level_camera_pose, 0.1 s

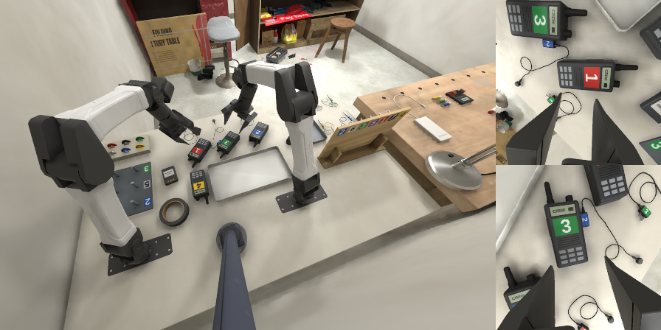R -68 553 540, -32 94 -11, -85 -23 48, 75. L -233 532 454, 14 96 23, -58 27 -77, 48. Camera 1430, 0 85 52, 100 0 0
R483638385468594489415477548075 L442633364514596523442527423048

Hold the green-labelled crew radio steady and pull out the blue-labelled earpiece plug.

R481641385469594485416480550075 L449636368516596521445527421048
